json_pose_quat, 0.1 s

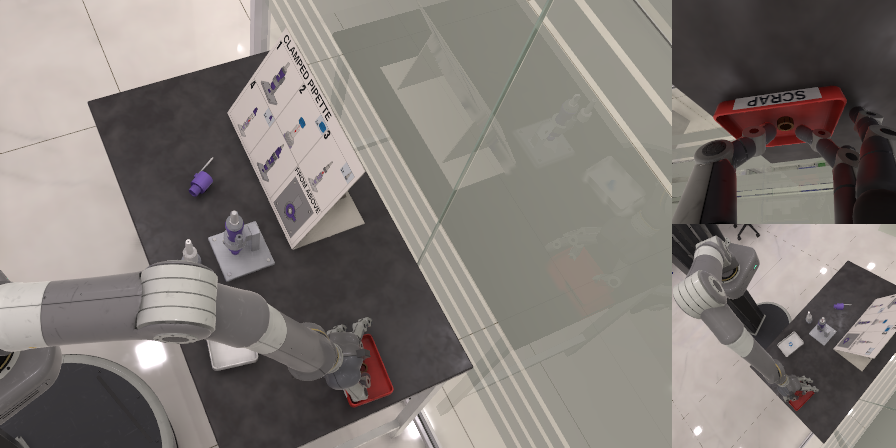R 613 -418 29, 47 -22 -86, 55 83 9, 25, tips 0 -22 174, 30 94 176, 0 26 177, -30 95 176. Camera 128 -600 1555, 39 27 -88, 72 -69 11
{"arm": {"position": [0.613, -0.418, 0.029], "rotation": [0.264, 0.287, 0.920, -0.035], "gripper": 0.025, "thumb": [0.000, -0.022, 0.174], "index": [0.030, 0.094, 0.176], "middle": [0.000, 0.026, 0.177], "ring": [-0.030, 0.095, 0.176]}}

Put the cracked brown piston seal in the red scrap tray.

{"arm": {"position": [0.612, -0.419, 0.029], "rotation": [0.262, 0.288, 0.920, -0.033], "gripper": 0.031, "thumb": [0.000, -0.030, 0.176], "index": [0.030, 0.095, 0.177], "middle": [0.000, 0.025, 0.177]}}
